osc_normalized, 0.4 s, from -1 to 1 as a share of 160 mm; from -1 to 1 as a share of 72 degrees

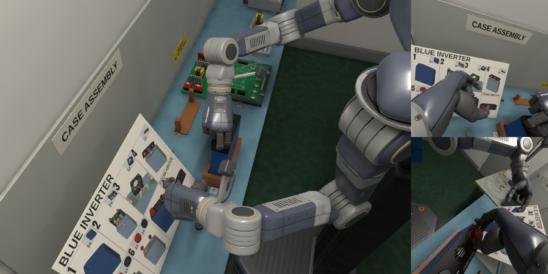R 362 51 202, 0 0 -100, -26 96 0, 19, tips 15 31 124, 24 65 125, 6 65 125, -10 41 57, -21 41 52. L 405 234 251, 20 -74 -65, -96 -26 0, 32, tips 15 -14 124, 15 -79 126, 6 -44 74, -10 -40 66, -22 -39 60. Base. Camera 253 622 950, 16 -59 -79, -96 -29 2

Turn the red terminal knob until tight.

[-0.010, -0.001, -0.001, 0.001, 0.000, -0.617, 0.90, 0.004, 0.021, -0.007, -0.004, -0.015, 0.002, 0.001, -0.007, -0.002, 0.002, 0.011, -0.003, 0.000, 0.000, 0.000, -0.001, -0.002, 0.001, 0.000, 0.000, 0.000, 0.33, 0.000, 0.000, 0.000, 0.000, 0.000, 0.000, 0.000, 0.000, 0.000, 0.000, 0.000, 0.000, 0.000, 0.000, 0.000, 0.000, 0.000, 0.000]
